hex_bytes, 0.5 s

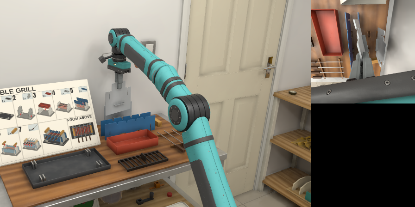R -145 499 1567, 0 100 0, -71 0 71, 3. Camera 742, 2 35 94, 100 -6 0

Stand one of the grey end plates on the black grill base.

D6D60A83F80C7F545CFED
